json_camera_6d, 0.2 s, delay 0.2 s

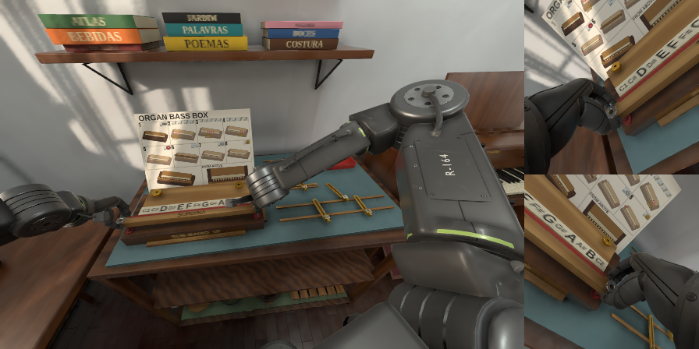R -16 98 530, 0 77 64, -14 -63 76, 17, tips 13 25 104, 19 55 105, 5 55 104, -8 34 48, -18 34 43. L -391 132 488, 0 77 64, 15 64 -76, 17, tips 13 -26 104, 19 -56 105, 5 -56 104, -9 -35 48, -18 -35 43. Base. Head -24 40. Camera 519, 0 -76 -64
{"right": {"position": [-0.016, 0.098, 0.530], "rotation": [-0.990, 0.091, -0.109, -0.142, -0.634, 0.760], "gripper": 0.017, "thumb": [0.013, 0.025, 0.104], "index": [0.019, 0.055, 0.105], "middle": [0.005, 0.055, 0.104], "ring": [-0.008, 0.034, 0.048], "little": [-0.018, 0.034, 0.043]}, "left": {"position": [-0.391, 0.132, 0.488], "rotation": [0.989, -0.096, 0.110, 0.146, 0.636, -0.758], "gripper": 0.017, "thumb": [0.013, -0.026, 0.104], "index": [0.019, -0.056, 0.105], "middle": [0.005, -0.056, 0.104], "ring": [-0.009, -0.035, 0.048], "little": [-0.018, -0.035, 0.043]}, "base": [0.000, 0.000, 0.000], "head": [-0.418, 0.697]}

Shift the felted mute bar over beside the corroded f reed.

{"right": {"position": [-0.017, 0.078, 0.522], "rotation": [-0.990, 0.093, -0.108, -0.142, -0.633, 0.761], "gripper": 0.002, "thumb": [0.014, 0.040, 0.099], "index": [0.019, 0.045, 0.102], "middle": [0.005, 0.049, 0.102], "ring": [-0.009, 0.035, 0.047], "little": [-0.018, 0.035, 0.043]}, "left": {"position": [-0.392, 0.112, 0.478], "rotation": [0.989, -0.096, 0.110, 0.146, 0.635, -0.759], "gripper": 0.003, "thumb": [0.014, -0.040, 0.099], "index": [0.019, -0.049, 0.103], "middle": [0.004, -0.049, 0.102], "ring": [-0.009, -0.036, 0.047], "little": [-0.018, -0.035, 0.043]}, "base": [0.000, 0.000, 0.000], "head": [-0.416, 0.697]}
